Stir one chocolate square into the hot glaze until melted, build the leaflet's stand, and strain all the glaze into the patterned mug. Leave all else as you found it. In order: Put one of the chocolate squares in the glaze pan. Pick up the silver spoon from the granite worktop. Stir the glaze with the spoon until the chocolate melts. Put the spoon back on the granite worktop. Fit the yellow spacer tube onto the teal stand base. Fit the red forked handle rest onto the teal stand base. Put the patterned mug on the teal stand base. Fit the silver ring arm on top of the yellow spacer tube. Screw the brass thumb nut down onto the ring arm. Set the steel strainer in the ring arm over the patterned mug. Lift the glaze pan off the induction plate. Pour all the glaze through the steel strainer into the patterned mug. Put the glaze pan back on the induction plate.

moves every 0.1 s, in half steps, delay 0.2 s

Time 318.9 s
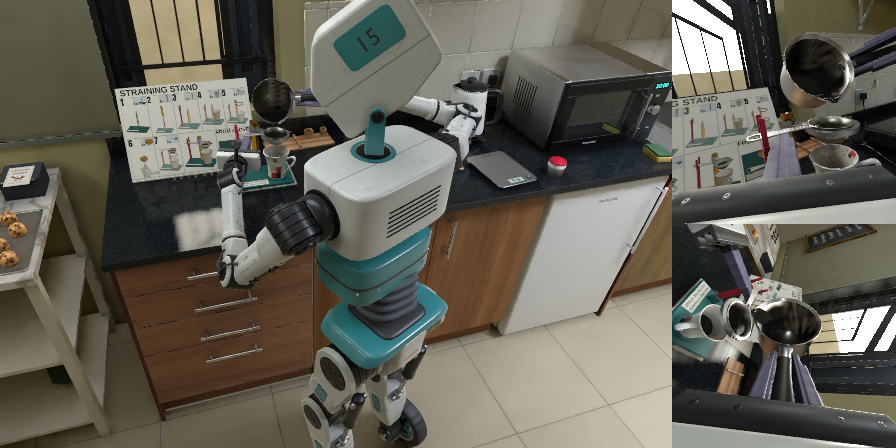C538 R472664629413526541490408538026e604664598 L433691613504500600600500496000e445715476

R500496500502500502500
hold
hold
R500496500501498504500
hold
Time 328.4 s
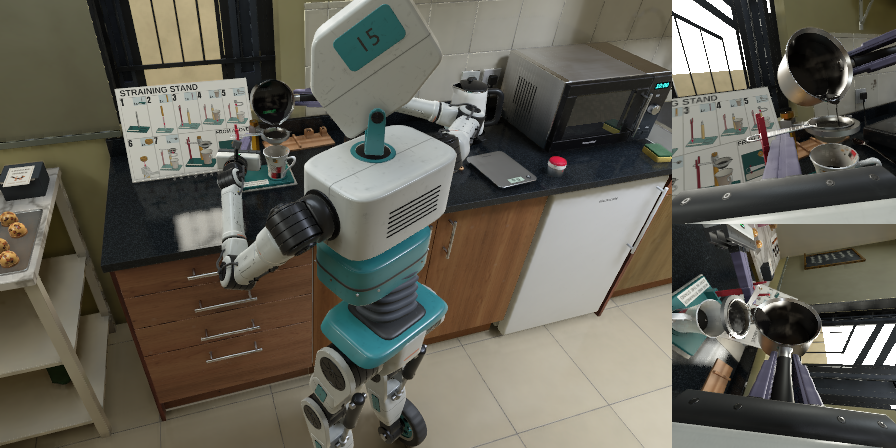C538 R471663630408519535490404526026e606664597 L433691613504500600600500496000e445715476

hold
hold
hold
hold
hold
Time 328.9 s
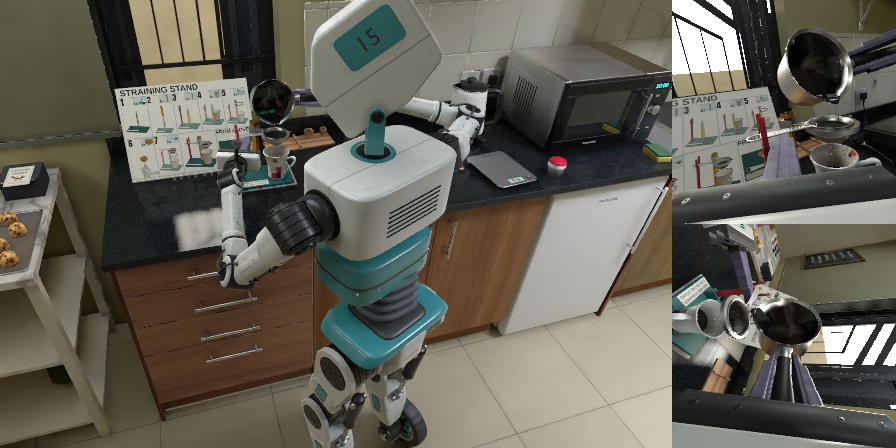C538 R471663630408519535490404526026e606664597 L433691613504500600600500496000e445715476

hold
hold
hold
hold
hold
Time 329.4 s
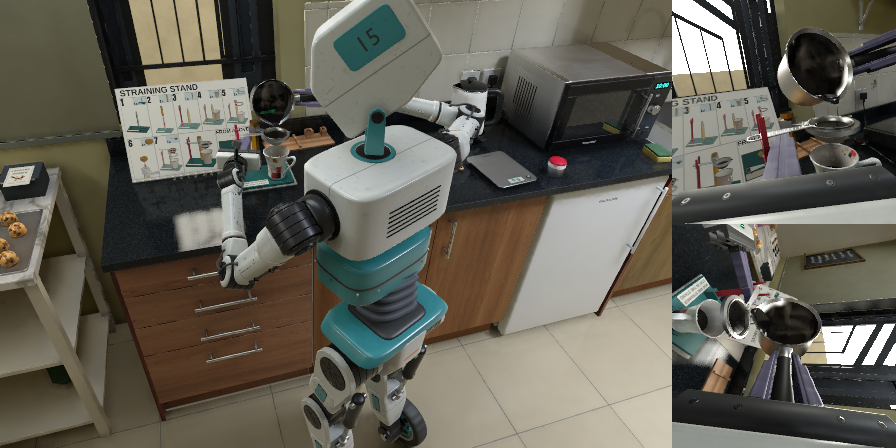C538 R471663630408519535490404526026e606664597 L433691613504500600600500496000e445715476

hold
hold
hold
hold
hold
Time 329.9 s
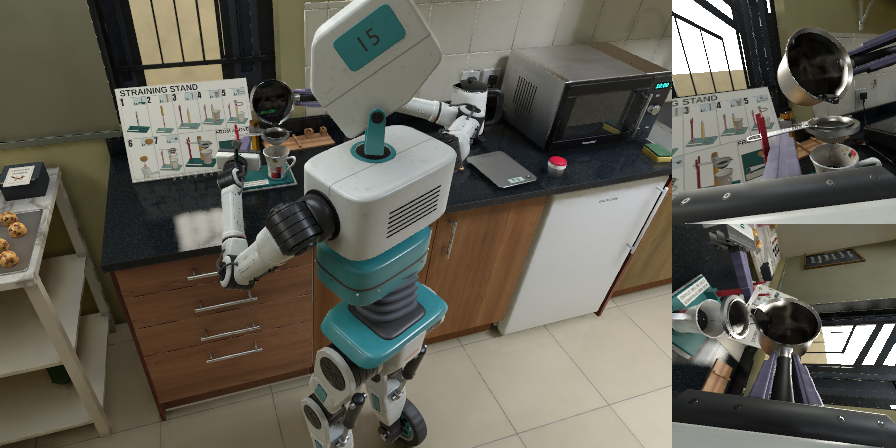C538 R471663630408519535490404526026e606664597 L433691613504500600600500496000e445715476

hold
hold
hold
hold
hold
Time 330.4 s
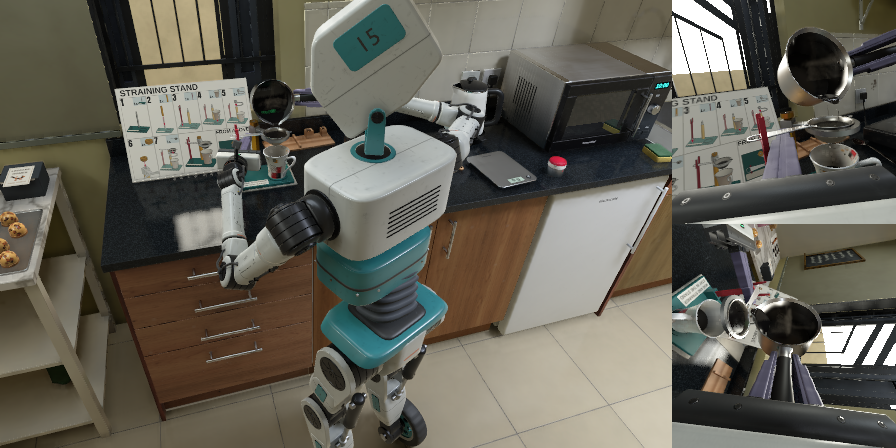C538 R471663630408519535490404526026e606664597 L433691613504500600600500496000e445715476

R500496500502498502500
hold
hold
hold
R500496498
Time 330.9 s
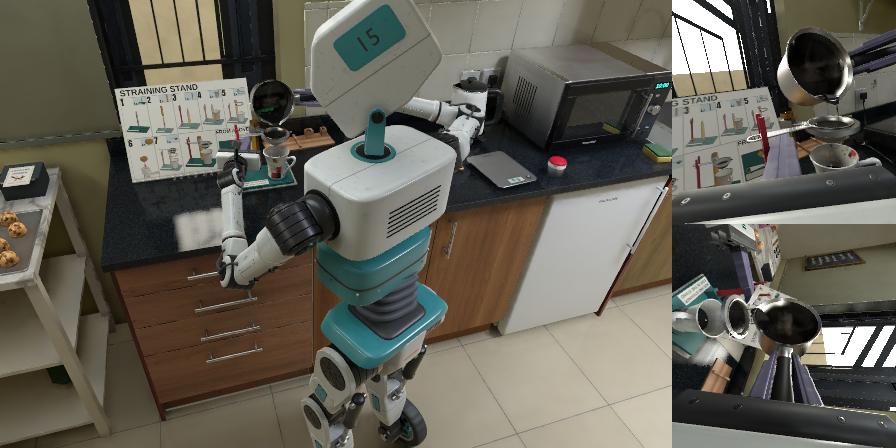C538 R470663630408519534489404525026e606664597 L433691613504500600600500496000e445715476

hold
hold
hold
hold
hold
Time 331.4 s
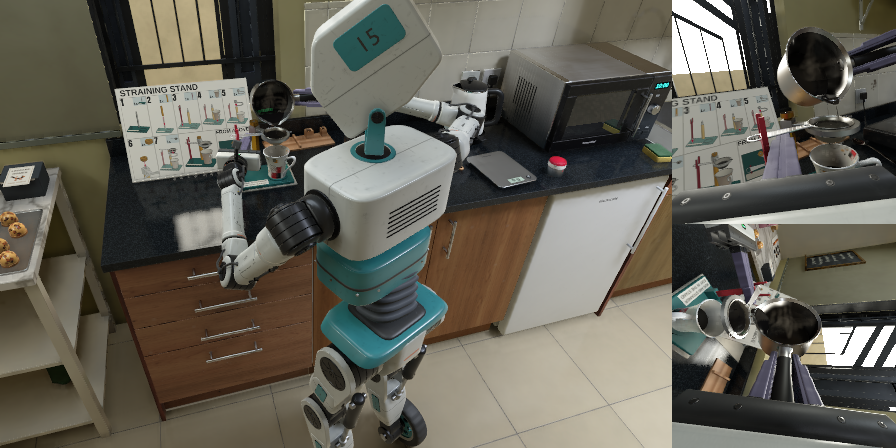C538 R470663630408519534489404525026e606664597 L433691613504500600600500496000e445715476

hold
hold
hold
R500496500501500504500
hold
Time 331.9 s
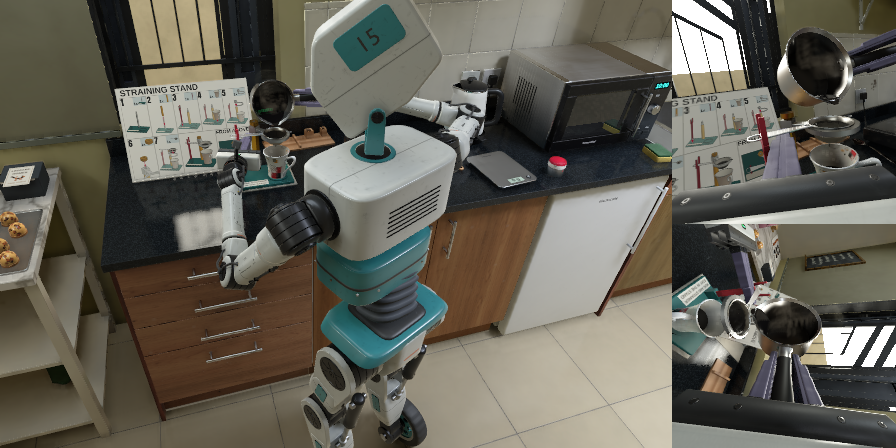C538 R470663630408519534489404525026e606664597 L433691613504500600600500496000e445715476

hold
hold
hold
hold
hold
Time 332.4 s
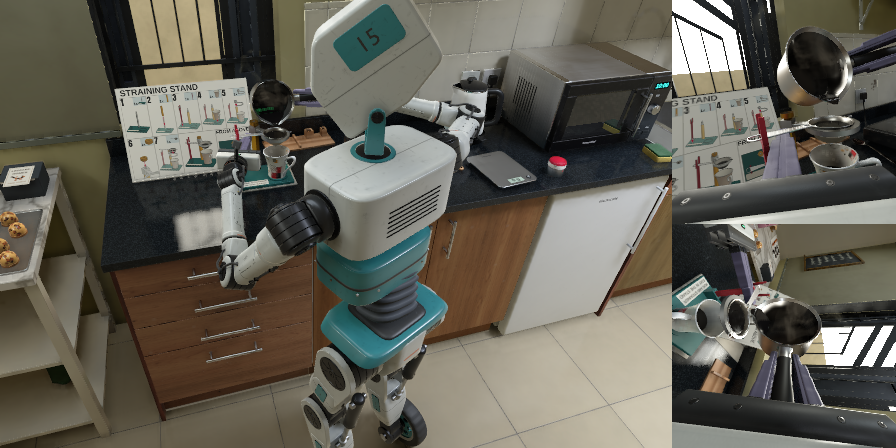C538 R470663630408518534490404525026e606664597 L433691613504500600600500496000e445715476

hold
hold
hold
hold
hold
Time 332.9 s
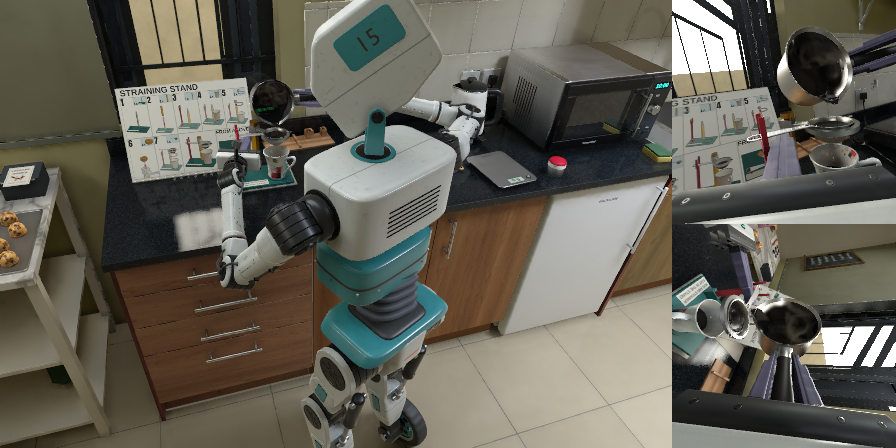C538 R470663630408518534490404525026e606664597 L433691613504500600600500496000e445715476

hold
hold
hold
hold
hold
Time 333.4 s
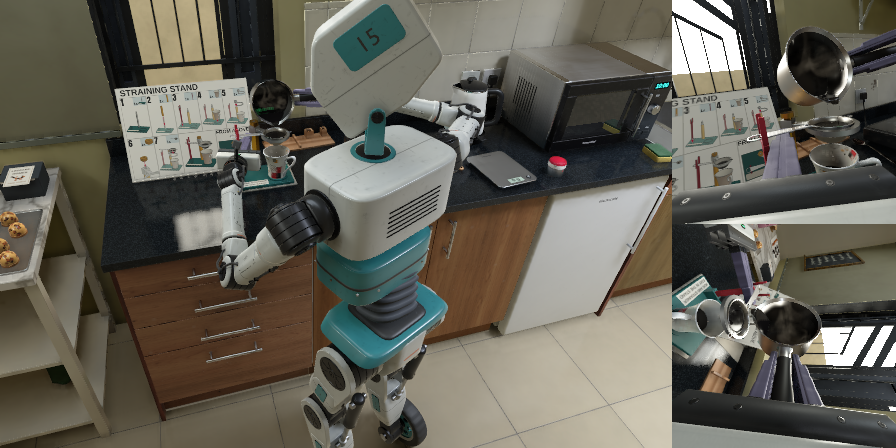C538 R470663630408518534490404525026e606664597 L433691613504500600600500496000e445715476

hold
hold
hold
hold
hold
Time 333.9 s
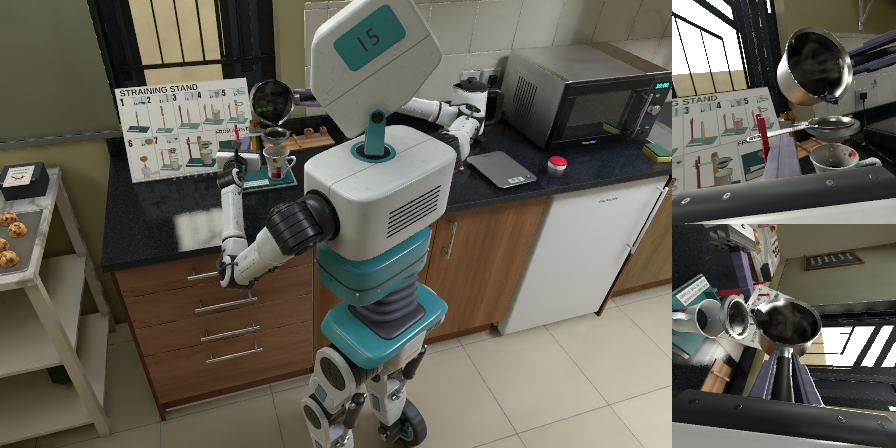C538 R470663630408518534490404525026e606664597 L433691613504500600600500496000e445715476

hold
hold
hold
hold
hold
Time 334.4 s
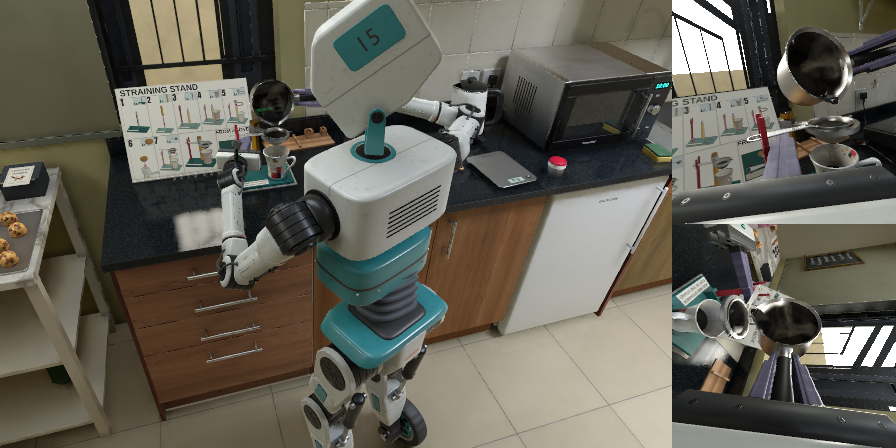C538 R470663630408518534490404525026e606664597 L433691613504500600600500496000e445715476

hold
hold
hold
hold
hold
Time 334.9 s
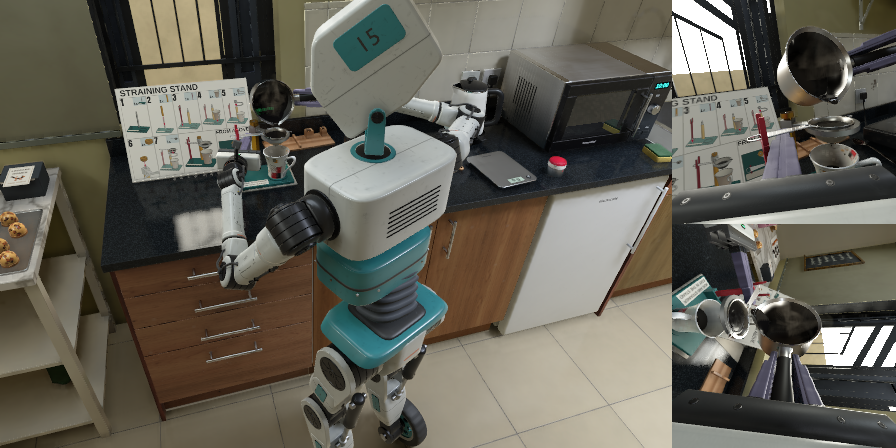C538 R470663630408518534490404525026e606664597 L433691613504500600600500496000e445715476

hold
hold
hold
hold
hold
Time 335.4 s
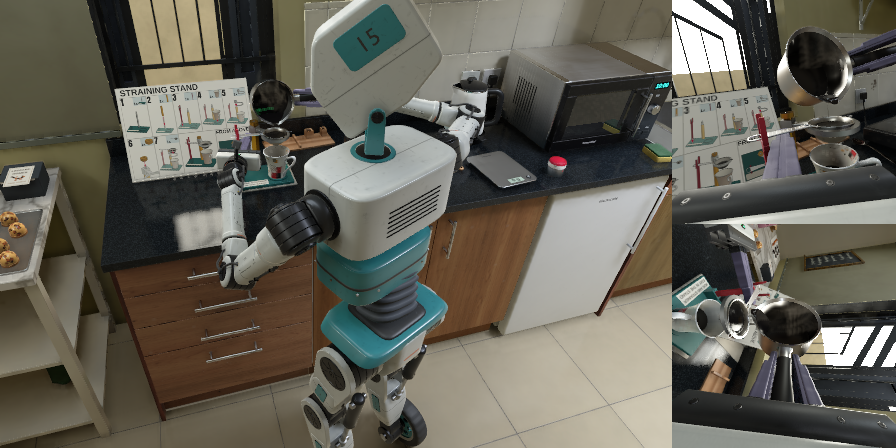C538 R470663630408518534490404525026e606664597 L433691613504500600600500496000e445715476

hold
hold
hold
hold
hold
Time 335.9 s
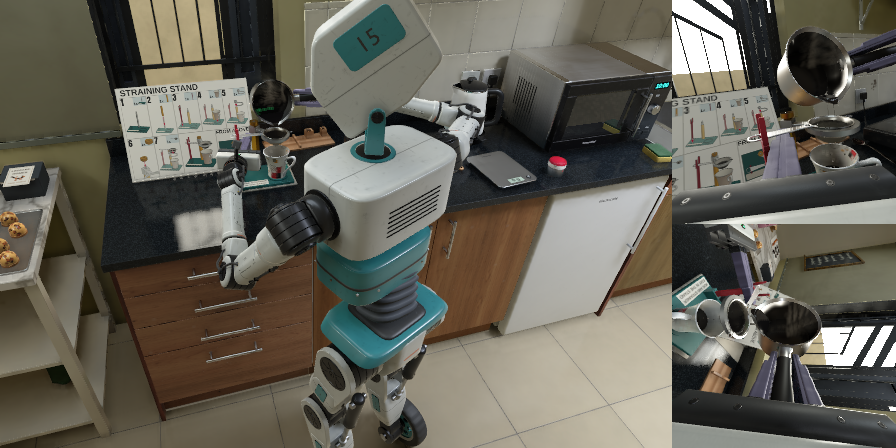C538 R470663630408518534490404525026e606664597 L433691613504500600600500496000e445715476

hold
R502496500503498504500
hold
R500498500500500502500
hold
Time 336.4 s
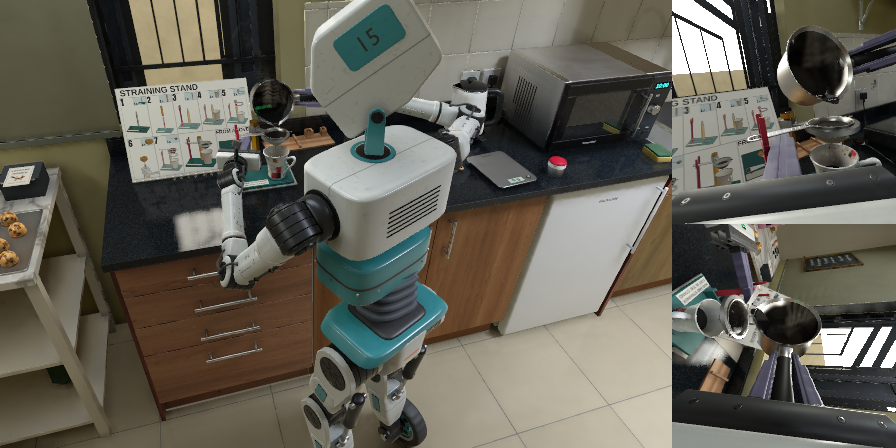C538 R470663630407517533490403524026e606664597 L433691613504500600600500496000e445715476

hold
hold
hold
hold
hold
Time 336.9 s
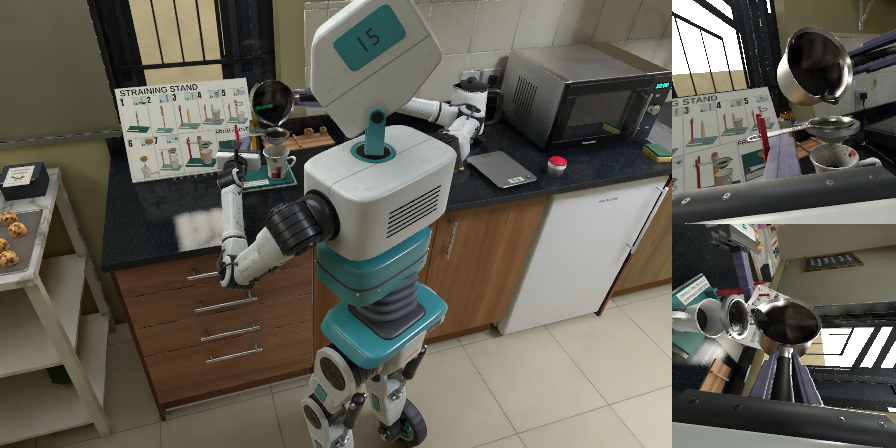C538 R470663630407518534490403524026e606664597 L433691613504500600600500496000e445715476

hold
hold
hold
hold
hold
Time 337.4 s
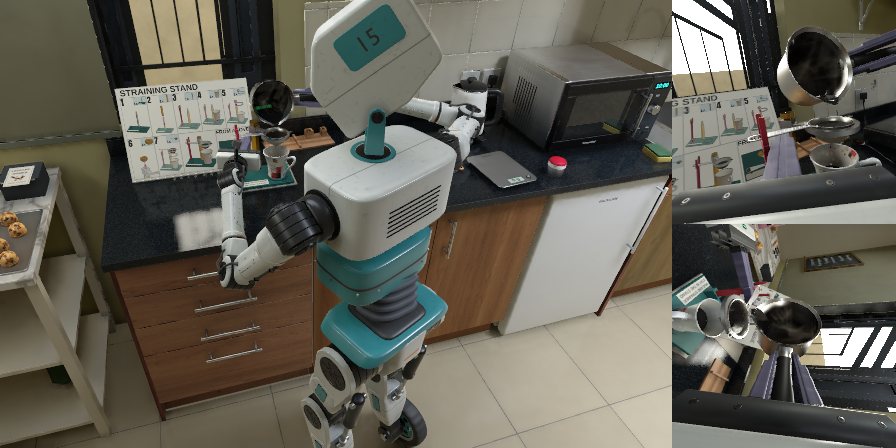C538 R470663630407518533490403524026e606664597 L433691613504500600600500496000e445715476

hold
hold
hold
hold
hold
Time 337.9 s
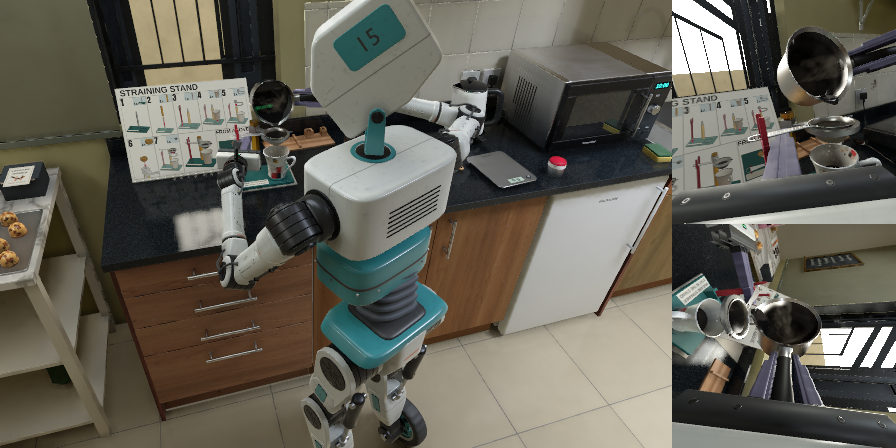C538 R470663630407518534490403524026e606664597 L433691613504500600600500496000e445715476

hold
hold
hold
hold
hold
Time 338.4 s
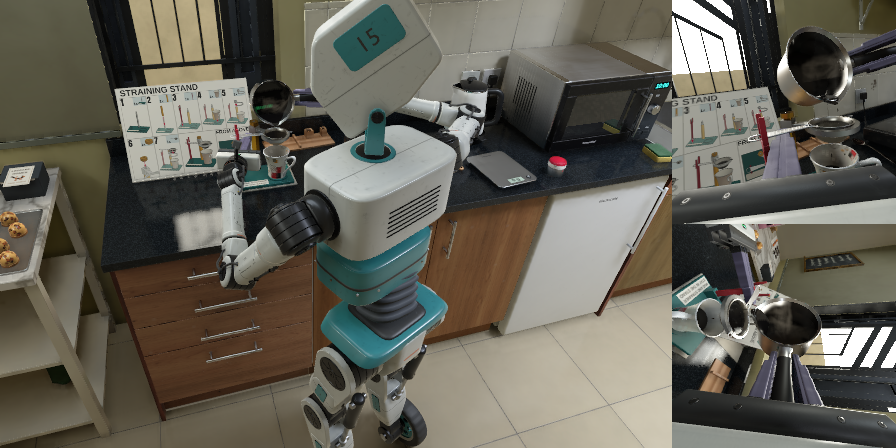C538 R470663630407518534490403524026e606664597 L433691613504500600600500496000e445715476

hold
hold
hold
hold
hold
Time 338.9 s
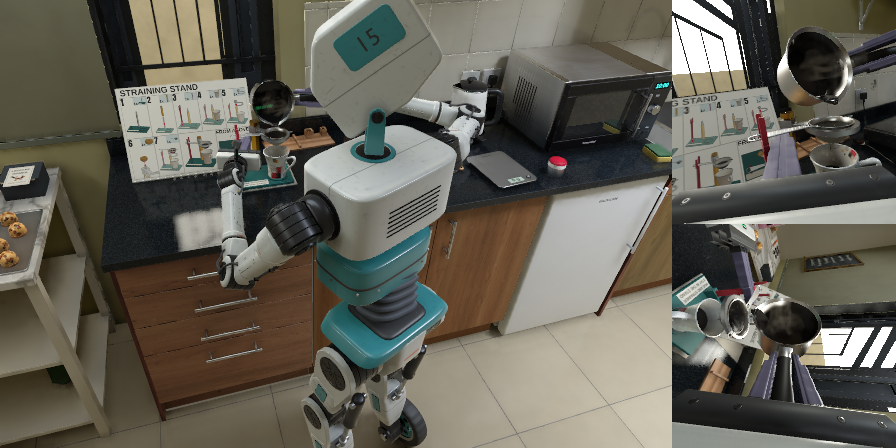C538 R470663630407518534490403524026e606664597 L433691613504500600600500496000e445715476

hold
hold
hold
hold
hold
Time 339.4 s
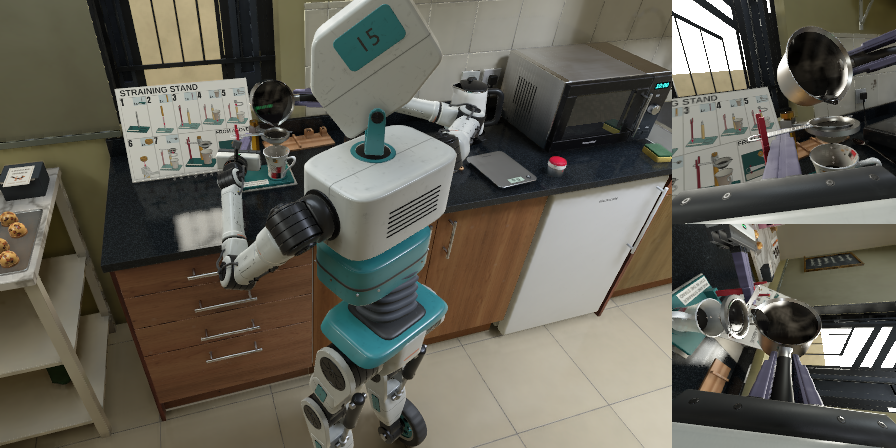C538 R470663630407518534490403524026e606664597 L433691613504500600600500496000e445715476

hold
hold
hold
hold
hold
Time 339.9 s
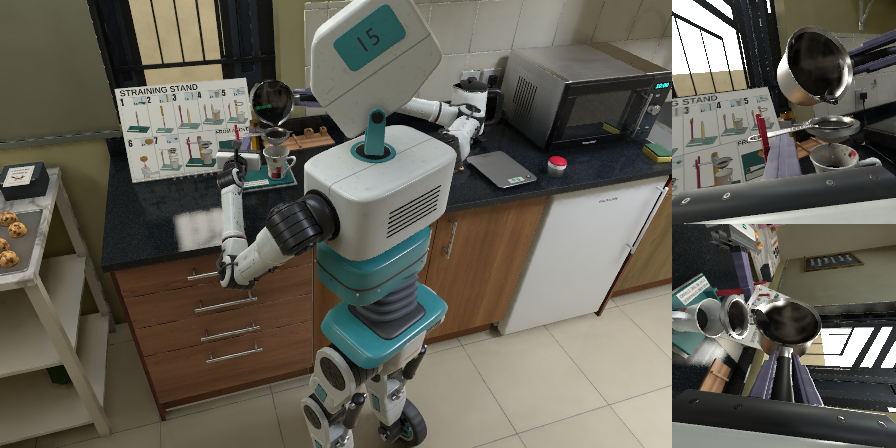C538 R470663630407518534490403524026e606664597 L433691613504500600600500496000e445715476

hold
hold
hold
R502496500503500504500
hold
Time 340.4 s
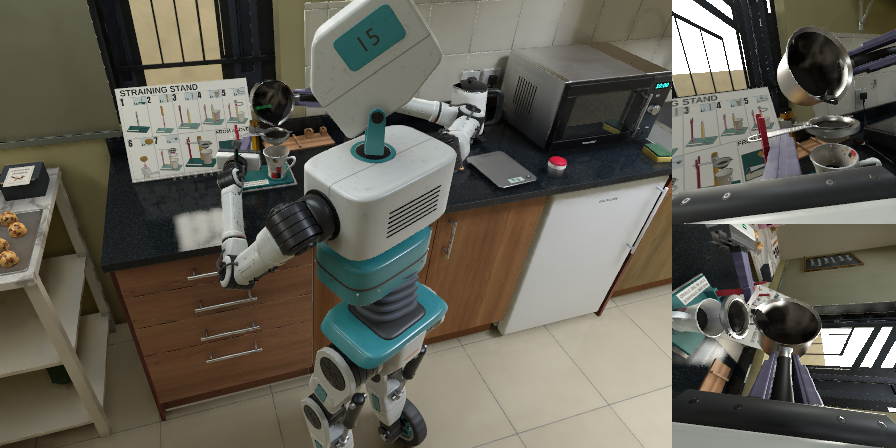C538 R470663630407518534490403524026e606664597 L433691613504500600600500496000e445715476

hold
hold
R500496500
hold
hold
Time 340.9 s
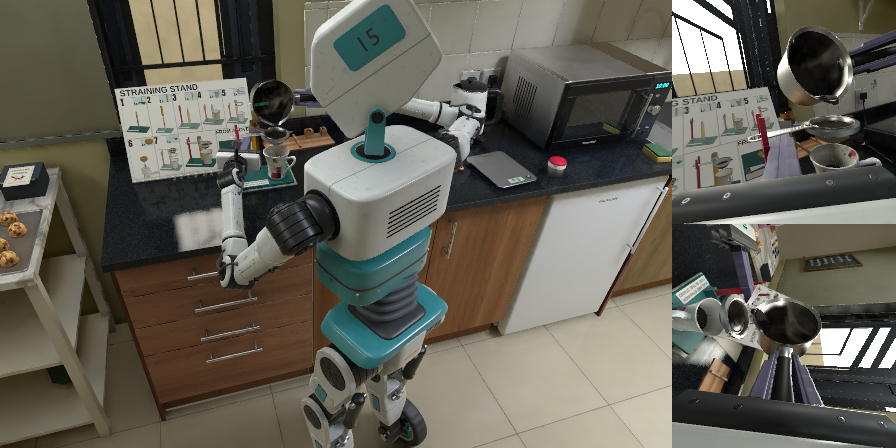C538 R470663630407517534491403523026e606664597 L433691613504500600600500496000e445715476

hold
hold
hold
hold
R500496500500498502500
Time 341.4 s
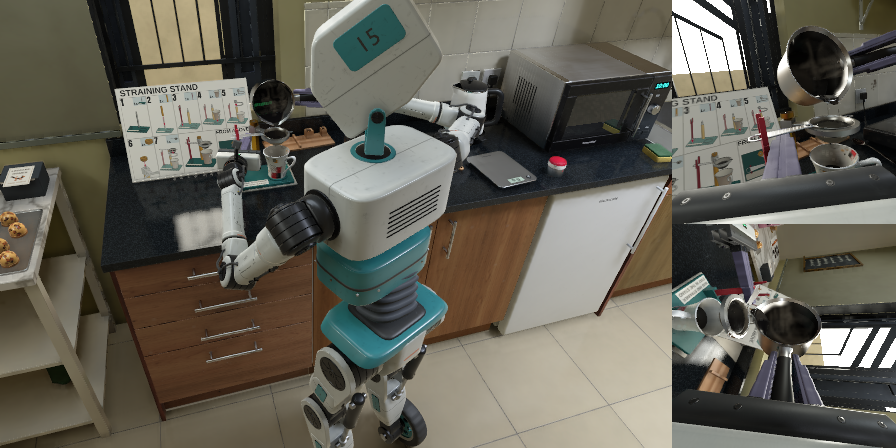C538 R470663630407517534491403523026e606664597 L433691613504500600600500496000e445715476

hold
hold
hold
hold
hold
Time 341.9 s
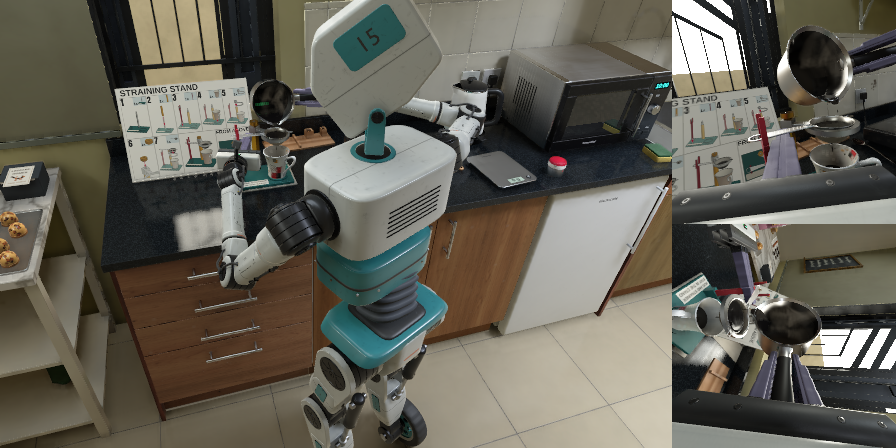C538 R470663630407517533490403523026e606664597 L433691613504500600600500496000e445715476

hold
hold
hold
hold
hold
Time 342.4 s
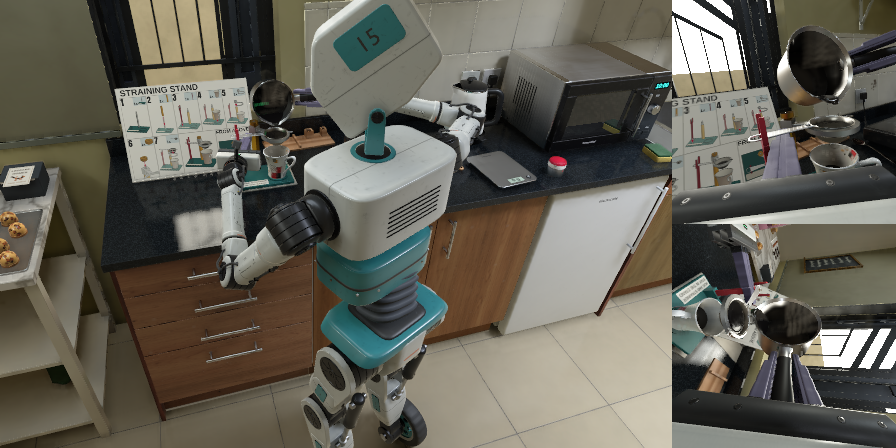C538 R470663630407517533490403523026e606664597 L433691613504500600600500496000e445715476

hold
hold
hold
hold
hold
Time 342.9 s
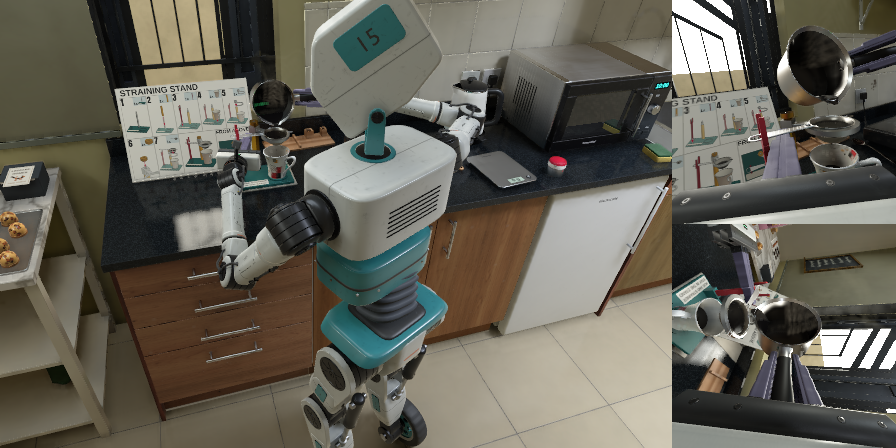C538 R470663630407517533490403523026e606664597 L433691613504500600600500496000e445715476

hold
hold
hold
hold
hold
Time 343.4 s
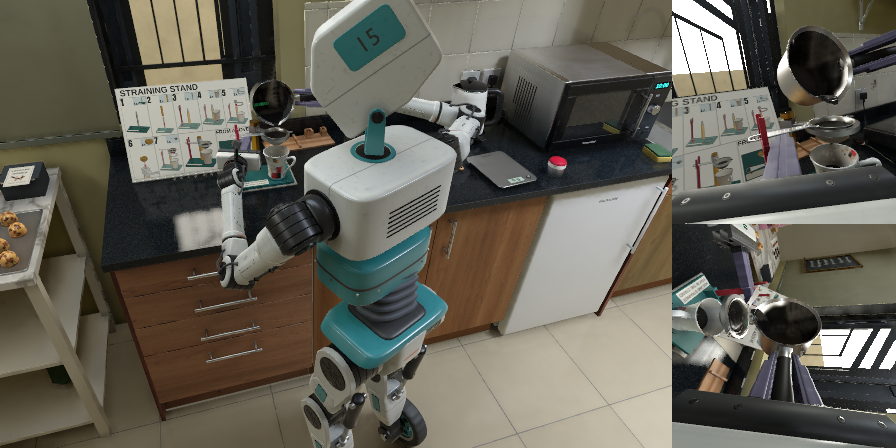C538 R470663630407517533490403523026e606664597 L433691613504500600600500496000e445715476

hold
hold
hold
hold
hold
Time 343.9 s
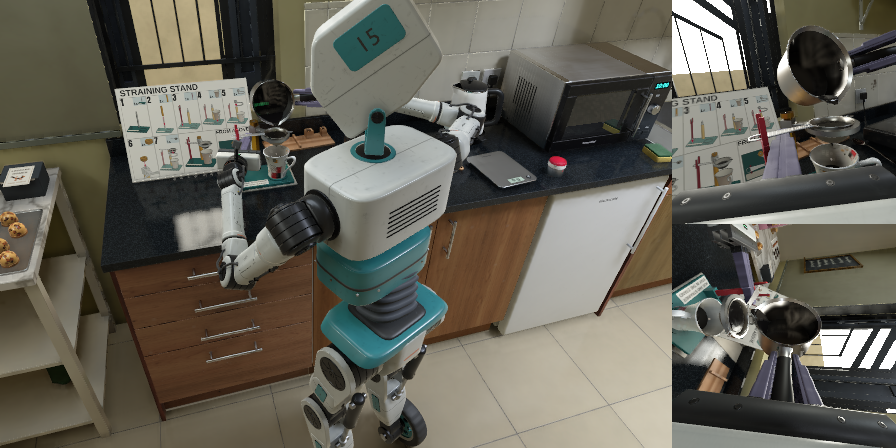C538 R470663630407517533490403523026e606664597 L433691613504500600600500496000e445715476

hold
hold
hold
hold
hold
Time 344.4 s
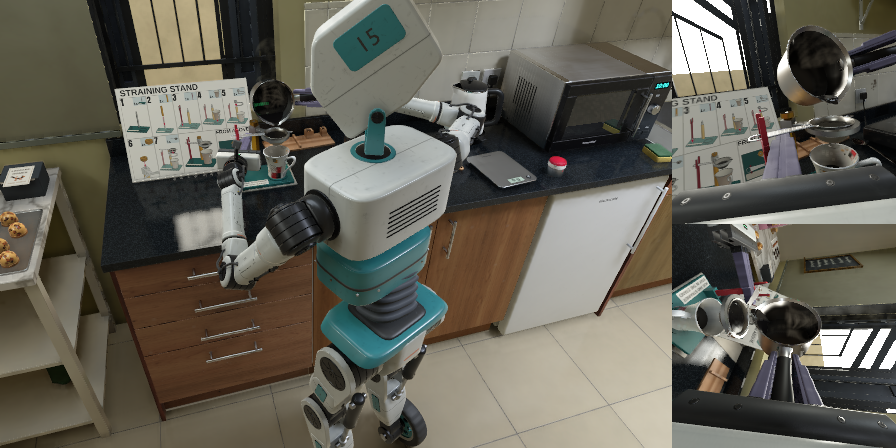C538 R470663630407517533490403523026e606664597 L433691613504500600600500496000e445715476

hold
hold
L502496500508500501500
L502494500512500500500
L502504500494500501500
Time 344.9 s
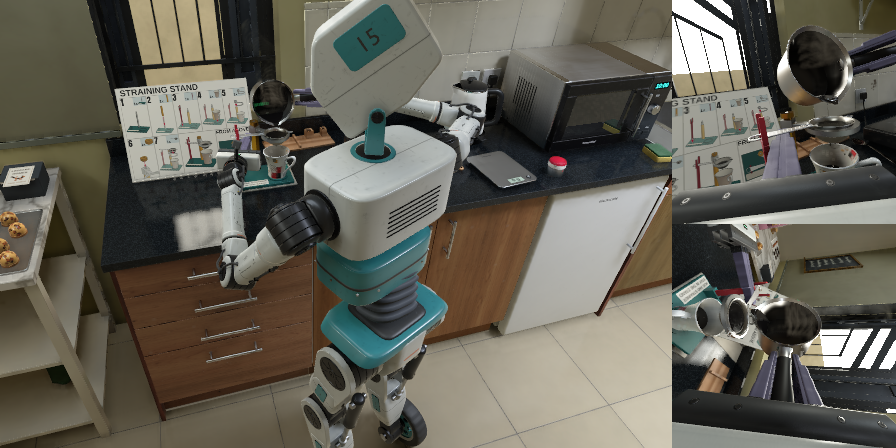C538 R470663630407517533490403523026e606664597 L433691613504498600600500496000e445715476

L500510498480500501500
R502496498501500504500 L500500498496500499500
R500496498 L500490500518500499500
L500500500504500499500
L500510498482500501500
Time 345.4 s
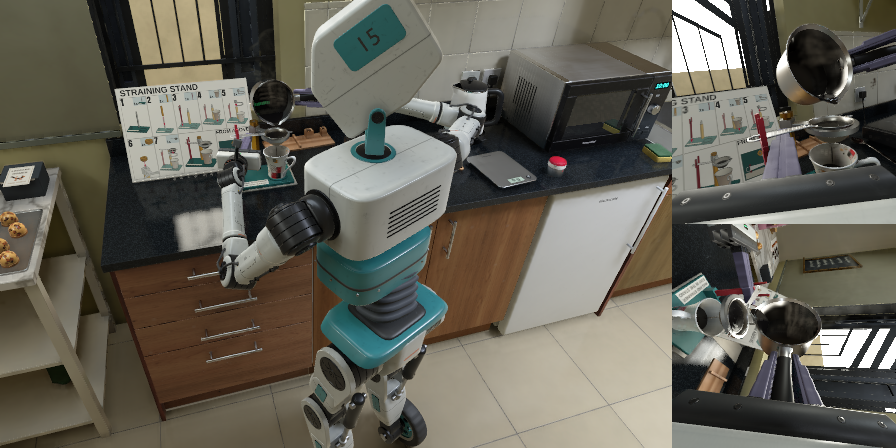C538 R470663629407516533491403522026e607664597 L433691613504500600600500496000e446715476

L502498500496500501500
L500488500518500499500
L498500498504500499500
L497510496482500501500
L502498500496500501500
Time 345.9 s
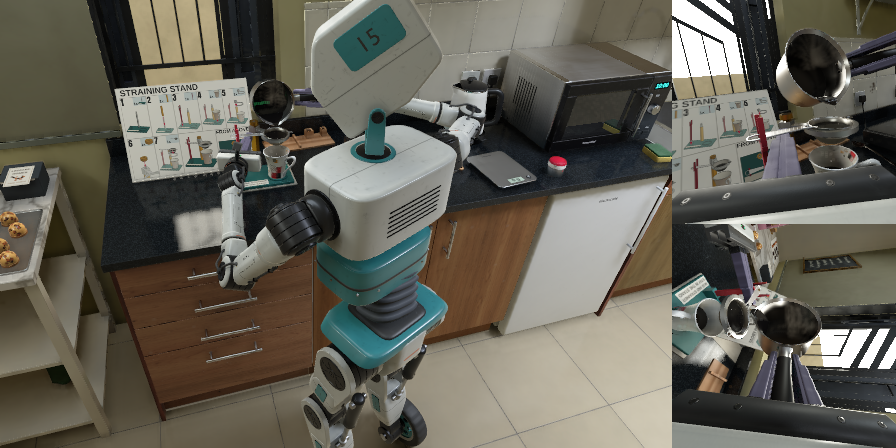C538 R470663629407516533491403522026e606664597 L433691613505497600600500495000e445714475

L500488502518500499500
L498500500504500499500
L497510496482498501500
L502500498496498501500
L500490502518500499500
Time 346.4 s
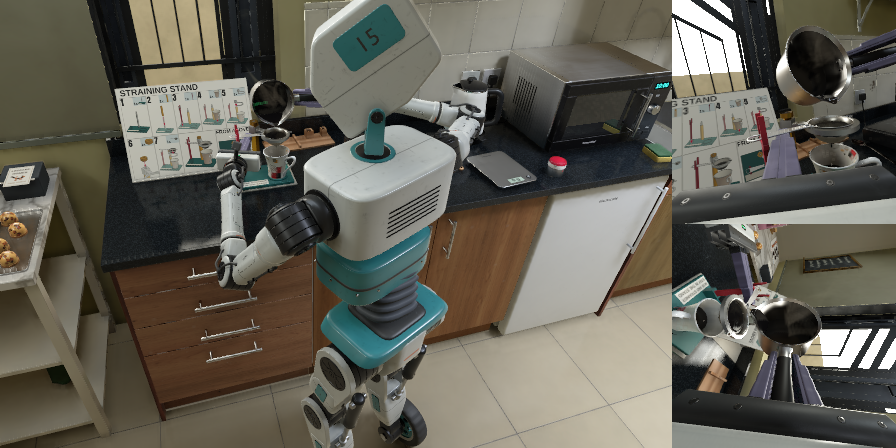C538 R470663629407516533491403522026e606664597 L433692613504503600600500496000e445714477

L498500500504500499500
L497508496482500501500
L502498498498500500500
L500490502518500499500
L498502500502500500500
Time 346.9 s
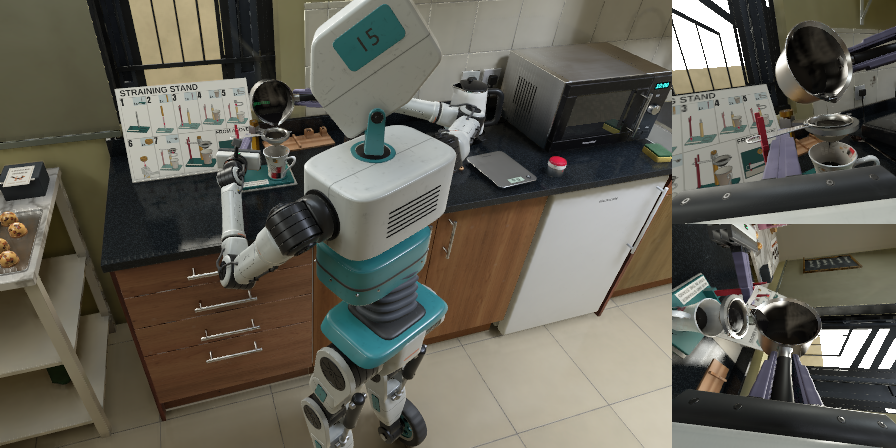C538 R470663630407516533491403522026e606664597 L433691613505503600600500495000e445714476

L499508496482500501500
L502498498498500500500
L500488502518500499500
L498500500504500499500
L499508496482498501500
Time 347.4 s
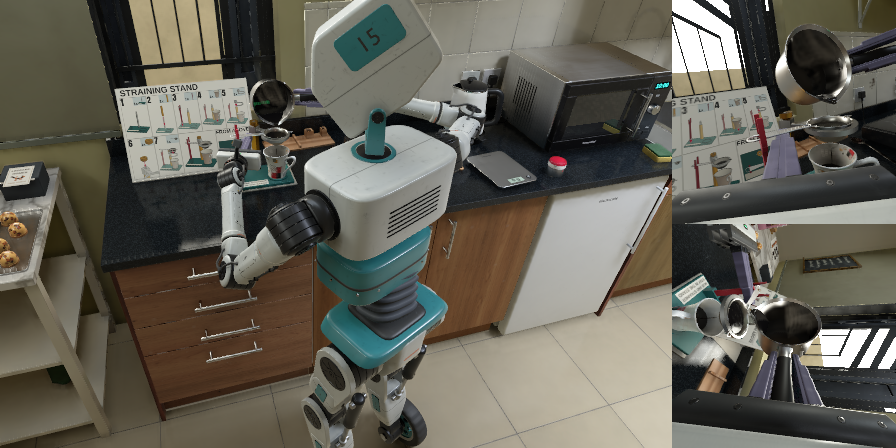C538 R470663629407516533491403522026e607664597 L433691613505497600600500495000e444714475

L502500498496498501500
L500490502518500499500
L498500500504500499500
L497510496482500501500
L502500500496500501500
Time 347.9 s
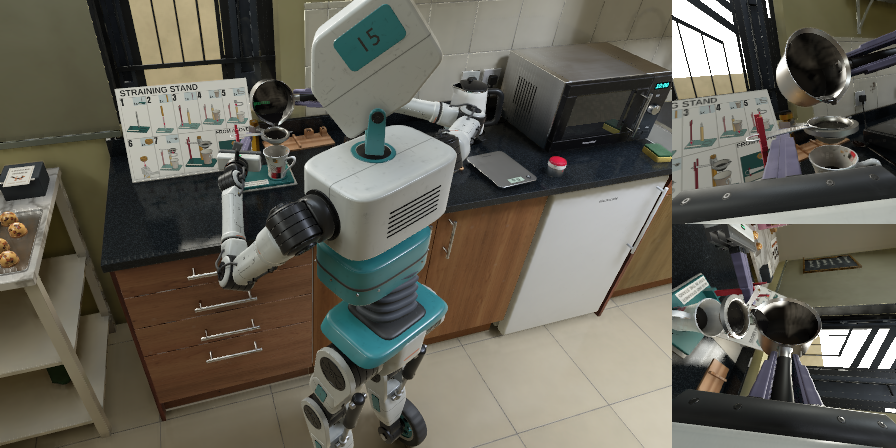C538 R470663629407516533491403522026e607664597 L433691613504497600600500496000e445714475

L500488502518500499500
L498500498504500499500
L497508496484500500500
L502498500498500500500
L502490502518500499500
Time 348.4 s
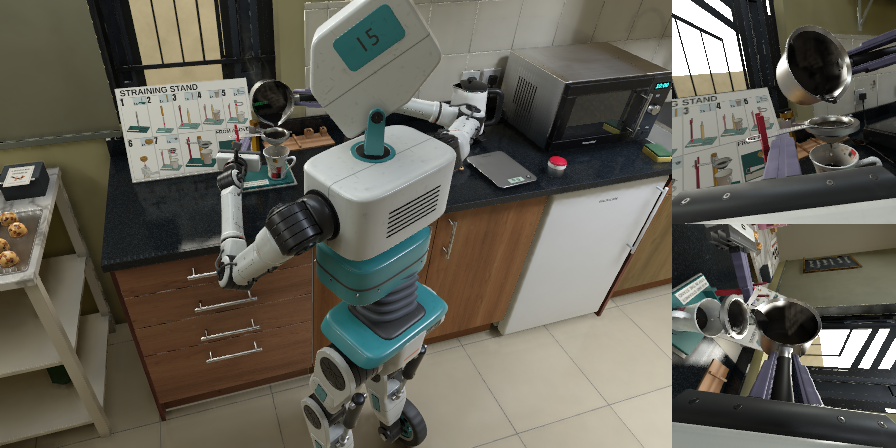C538 R470663629407516533491403522026e606664597 L433692613504501600600500496000e445714476

L498502498502500500500
L497508496482500501500
L502498500496500501500
L502488502518500499500
L498500498504498499500
